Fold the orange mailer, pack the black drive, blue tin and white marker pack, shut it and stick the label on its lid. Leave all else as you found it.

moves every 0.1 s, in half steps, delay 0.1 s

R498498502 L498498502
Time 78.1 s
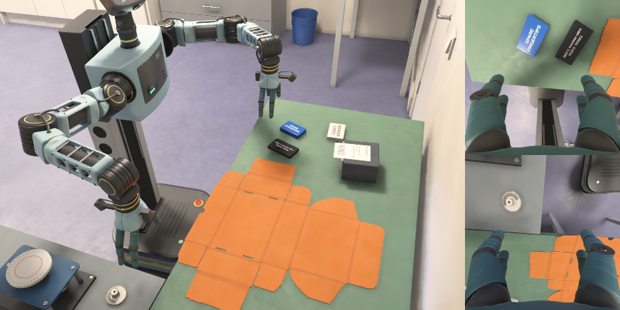C542 R423710406500600500528500596112t519434631i519566631m481566631r481434631e362657453 L515712553500600500472500404112t519566631i519434631m481434631r481566631e487672623

R498494502 L498494502
R498482502e502486498 L498482502e500484498
R498464504e502468498 L500466502e500466498
R500446504e502452498 L500446504e500448498
R498432504e502444498 L498434504e500438496
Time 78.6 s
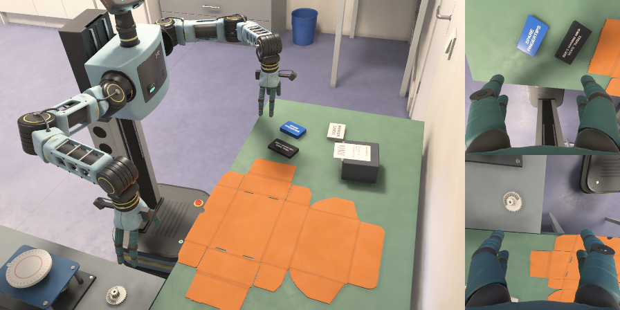C542 R423708406500600500528500596112t519434631i519566631m481566631r481434631e362655453 L515710553500600500472500404112t519566631i519434631m481434631r481566631e487670623

R498426504e504440498 L498428504e500434496
R498432502e502442498 L498434502e500438496
R498436502e504442498 L498436502e500440496
R500440502e502444498 L500440502e500442496
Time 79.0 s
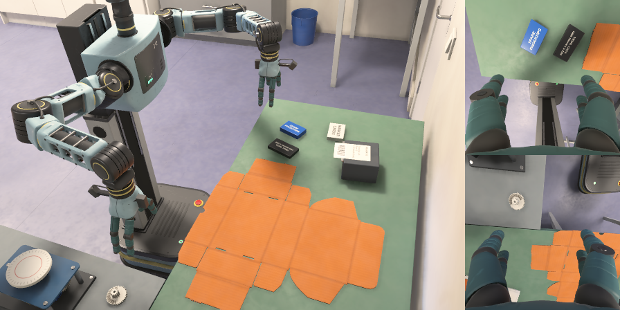C542 R423697406500600500528500596112t519434631i519566631m481566631r481434631e362645453 L515699553500600500472500404112t519566631i519434631m481434631r481566631e487660623

R500440504e502444498 L500440504e500442498
R500446504e502444498 L500448504e500444500
R498460504e502454498 L498462504e500456500
hold
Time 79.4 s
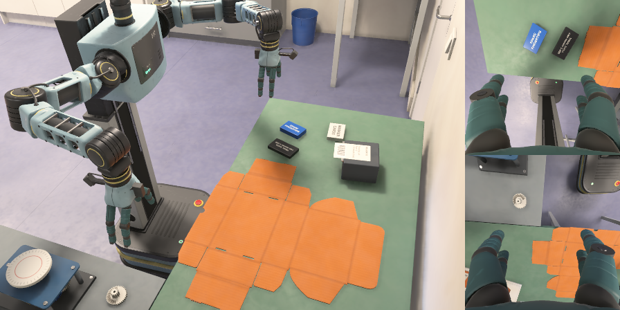C542 R423689406500600500528500596112t519434631i519566631m481566631r481434631e362636453 L515691553500600500472500404112t519566631i519434631m481434631r481566631e487651623

hold
hold
hold
hold
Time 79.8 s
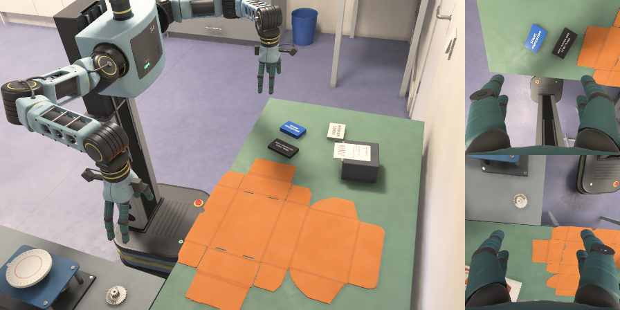C542 R423686406500600500528500596112t519434631i519566631m481566631r481434631e362632453 L515688553500600500472500404112t519566631i519434631m481434631r481566631e487647623

B500496499
B499487498
B498477496
B498467494
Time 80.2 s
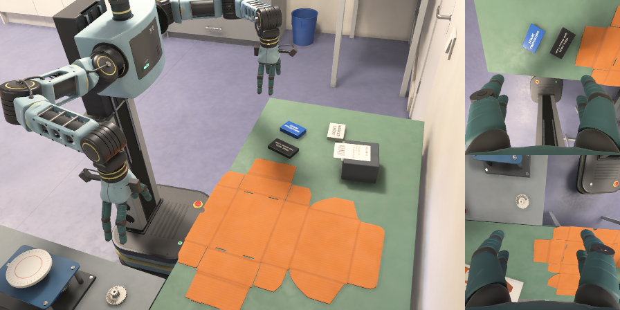C542 R421685404500600500528500596112t519434631i519566631m481566631r481434631e361632451 L514688550500600500472500404112t519566631i519434631m481434631r481566631e487647620

R495504493 B497459492
B496452491
B496447490
B496444490
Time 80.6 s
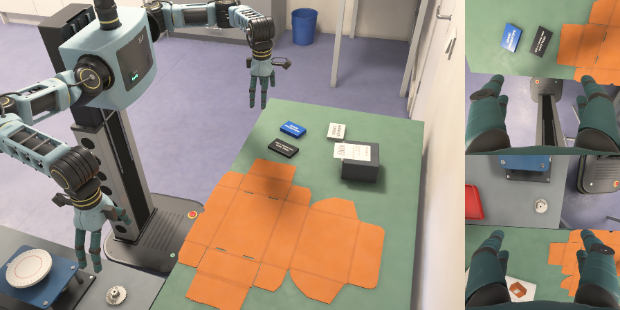C542 R410685385500600500531500595112t519434631i519566631m481566631r481434631e352632436 L507688529500600500469500405112t519566631i519434631m481434631r481566631e482647603

B496442490
B495442489
B496444489
B496447490
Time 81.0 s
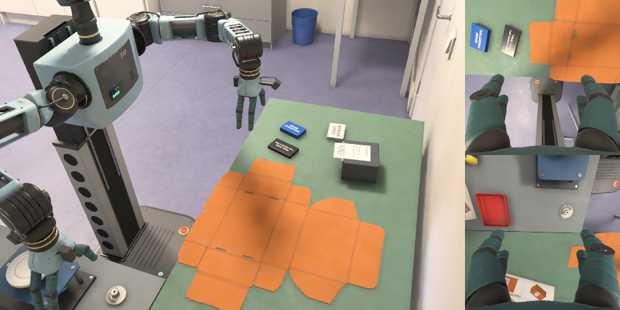C542 R397686363500600500533500594112t519434631i519566631m481566631r481434631e339632414 L498688505500600500467500406112t519566631i519434631m481434631r481566631e474647577

B497453492
B497460493
B498468494
B498477496
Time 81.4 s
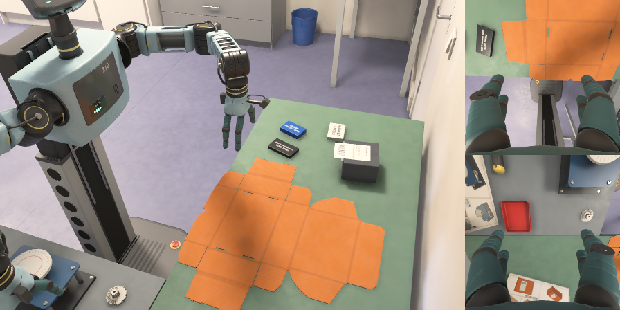C542 R383686342500600501536500593112t519434631i519566631m481566631r481434631e327632396 L488687481500600500464500407112t519566631i519434631m481434631r481566631e467647556

B499487498
hold
hold
hold
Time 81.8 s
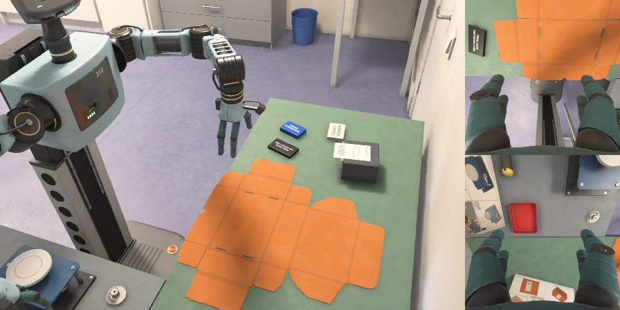C542 R380685338500600500537500593112t519434631i519566631m481566631r481434631e324632390 L485687476500600500463500407112t519566631i519434631m481434631r481566631e464647549

hold
hold
hold
hold
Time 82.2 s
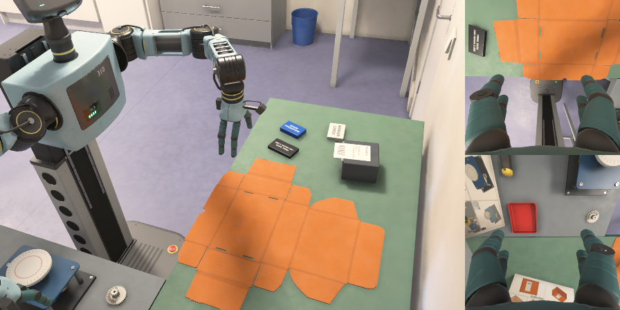C542 R380685338500600500537500593112t519434631i519566631m481566631r481434631e324632390 L485687476500600500464500407112t519566631i519434631m481434631r481566631e464647549

hold
hold
R506502505502498496500
R523512512505490488500
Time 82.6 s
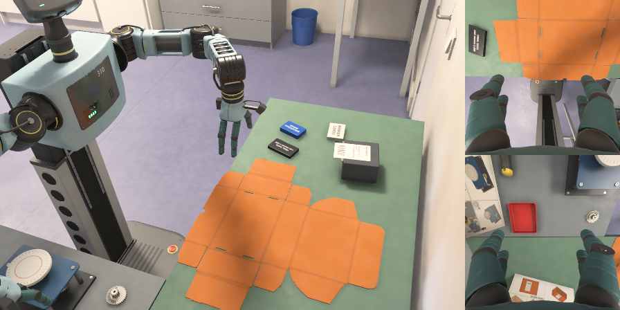C542 R380685338500600500537500593112t519434631i519566631m481566631r481434631e324632390 L486687476500600500464500407112t519566631i519434631m481434631r481566631e464647549

R554526524513478473500
R592536542519466456500
R631542558523456436500e518534484
R665538572525450416500e522542482
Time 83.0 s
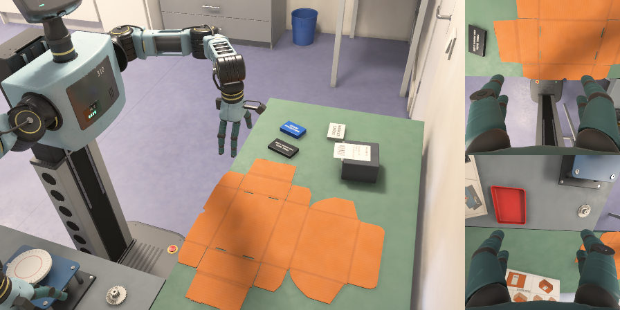C542 R390690342514599508524488596112t519434631i519566631m481566631r481434631e325635389 L485687476500600500464500407112t519566631i519434631m481434631r481566631e464647549

R694524583523452398500
R714504583521460382500
R721482574514476373500
R720468552508498372500
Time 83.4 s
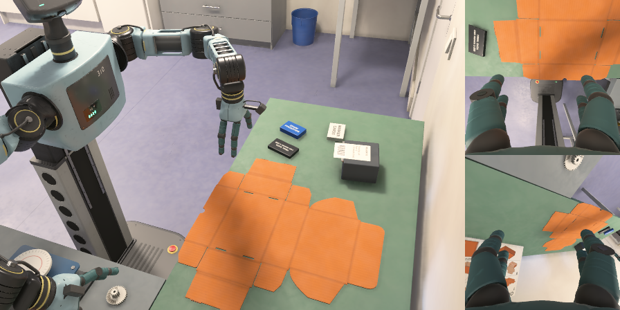C542 R422693355558576530487473595112t519434631i519566631m481566631r481434631e329643386 L485687476500600500464500407112t519566631i519434631m481434631r481566631e464647549

R705468524502524384500
R684488493498548405500e566572485
R658528475497566435500e573570490
R630580470497574472500e577566496
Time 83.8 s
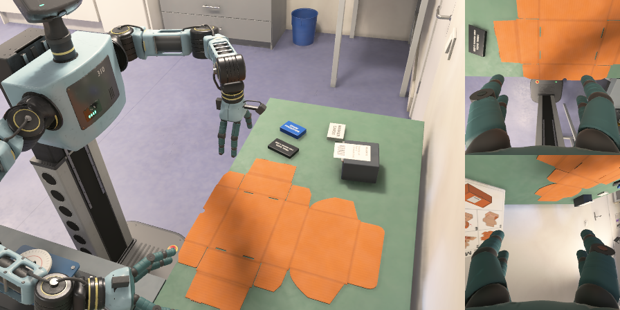C542 R455688358593528523482482597112t519434631i519566631m481566631r481434631e337654383 L486688476500600500464500407112t519566631i519434631m481434631r481566631e464647549

R604634487497572510500e582562501
R594668520504560541500e598560506
R605660568512544560500e621558515
R622626616519524564500e646542524
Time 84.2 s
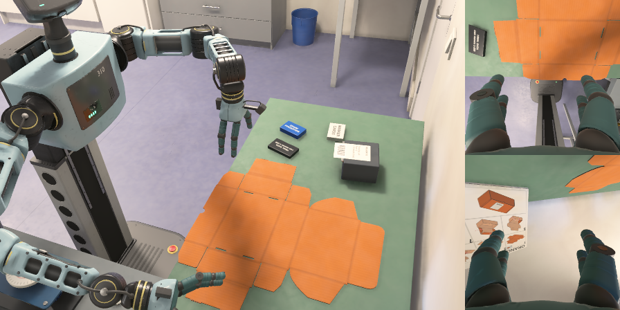C542 R474708355595529488518483597112t519434631i519566631m481566631r481434631e350664383 L485687476500600500464500407112t519566631i519434631m481434631r481566631e464647549

R625586652521508565500e653526534
R612552673520494560500
R588528674516484554500
R561510659511480547500
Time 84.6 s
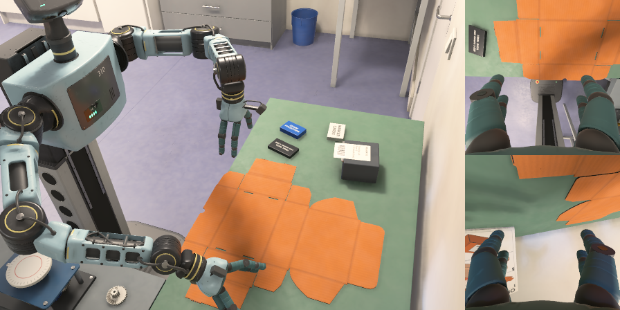C542 R491722373581557487529480594112t519434631i519566631m481566631r481434631e372669387 L486688476500600500464500407112t519566631i519434631m481434631r481566631e464647549

R540500633508480537500e589482538
R524496599505482529500
R514496562
R505498533
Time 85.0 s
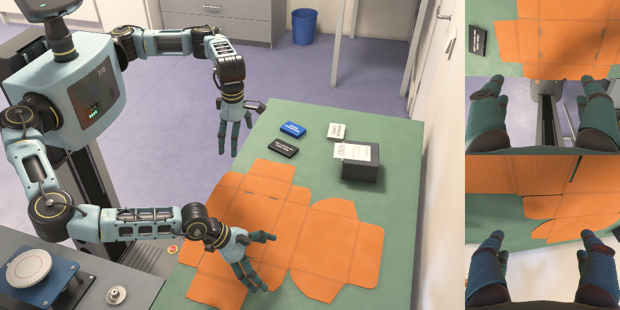C542 R499724397566575499523481595112t519434631i519566631m481566631r481434631e387667392 L486688476500600500464500407112t519566631i519434631m481434631r481566631e464647549

hold
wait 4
R498498502
R496496504
hold
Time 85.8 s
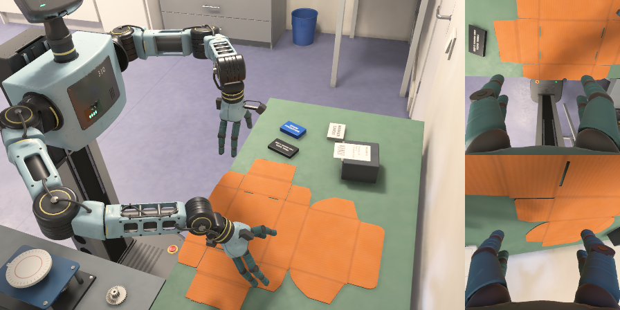C542 R500724399565576500522481596112t519434631i519566631m481566631r481434631e389667394 L486687476500600500464500407112t519566631i519434631m481434631r481566631e464647549

hold
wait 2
L498500502
L492502495496502504500
L482506482487504511500e500504500
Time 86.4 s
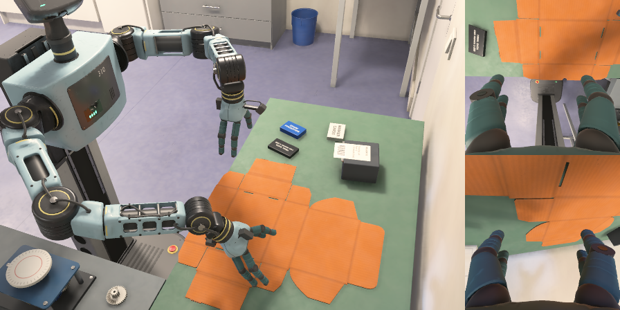C542 R500724400565576500522481596112t519434631i519566631m481566631r481434631e389667393 L486688476500600500464500407112t519566631i519434631m481434631r481566631e464647549

L470510465474508519500e502506502
Re506498503 L456510445461510530500e501510508
L443506428445512540500e502516514
L433492410430508549500e504518517
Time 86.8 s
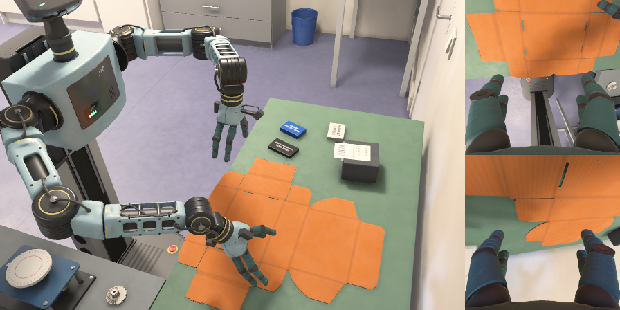C542 R500724400565576500522481596112t519434631i519566631m481566631r481434631e389666393 L482689471491599490461487409112t519566631i519434631m481434631r481566631e464648549

L433470396418500556500e504522523
L442444387407488563500e501528528
L468414386397472565500e503532528
L509390392392452571500e500536536
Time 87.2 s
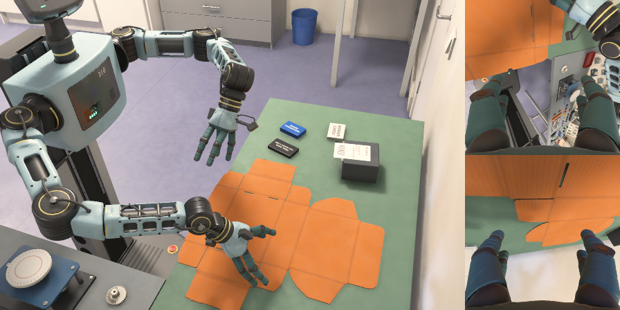C542 R500724400565576500522481596112t519434631i519566631m481566631r481434631e389667393 L469684452462576448472437428112t519566631i519434631m481434631r481566631e465651552

L566380410396430573500e500536534
L631390440406406574500e498540540
L693424478422384576500e498538540
L741482526445368581500e496542542
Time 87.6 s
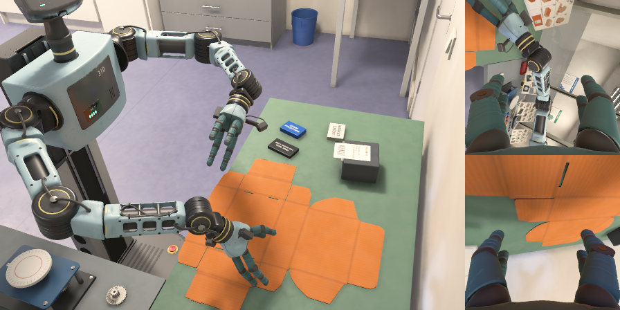C542 R500724400565576500522481596112t519434631i519566631m481566631r481434631e389666393 L479665436470521407523407472112t519566631i519434631m481434631r481566631e465655557

L763558576473356586500e493542544
L752640627502354591500e491542543
L711712669530360598500e490540541
L649758703553374604500e490534537
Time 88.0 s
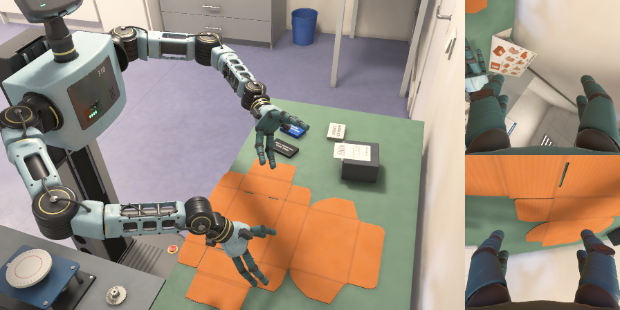C542 R500724400565576500522481596112t519434631i519566631m481566631r481434631e389666393 L521672447538508408566428521112t519566631i519434631m481434631r481566631e464661564

L593760727569388606500e491524531
L543728738576406603500e495508524
L507676736574420600500e499494514
L484620726564430597500
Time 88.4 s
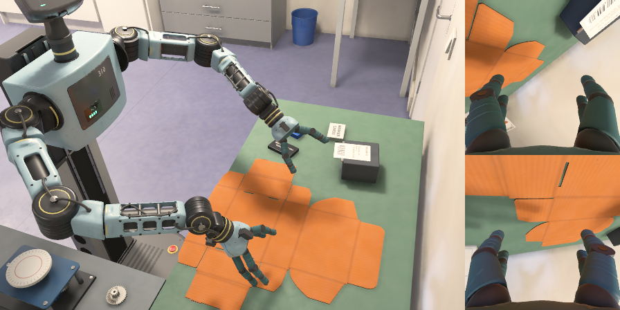C542 R500724400565576500522481596112t519434631i519566631m481566631r481434631e389666393 L539712482563562453577457546112t519566631i519434631m481434631r481566631e462665571

L470568704550436594500
L457530676539444587500
L449504641526456579500
L446490609517466568500
